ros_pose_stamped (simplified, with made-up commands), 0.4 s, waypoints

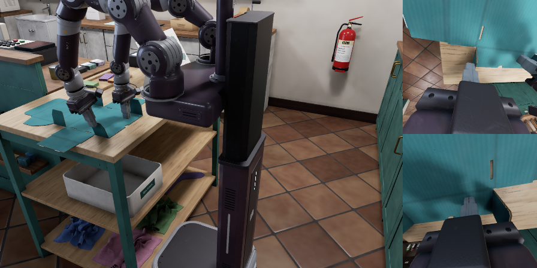R 405 -47 15, -1 0 -100, 0 -100 0, 0. L 402 157 72, -10 -20 -97, -1 -98 20, 0. Base. Camera -412 927 602, 37 -79 -49, -91 -42 0
right_pose: {position: {x: 0.4050, y: -0.0470, z: 0.0148}, orientation: {x: -1.000, y: 0.002, z: 0.007, w: 0.002}}
right_gripper: {position: 0.0000}
left_pose: {position: {x: 0.4018, y: 0.1572, z: 0.0722}, orientation: {x: 0.994, y: -0.010, z: -0.048, w: 0.102}}
left_gripper: {position: 0.0000}
base: {forward: 0.0000, left: 0.0000, turn_left: 0.000}

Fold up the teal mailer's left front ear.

right_pose: {position: {x: 0.4038, y: -0.0465, z: 0.0061}, orientation: {x: -1.000, y: 0.000, z: 0.014, w: 0.004}}
right_gripper: {position: 0.0050}
left_pose: {position: {x: 0.4029, y: 0.1018, z: 0.0501}, orientation: {x: 0.982, y: -0.012, z: -0.049, w: 0.184}}
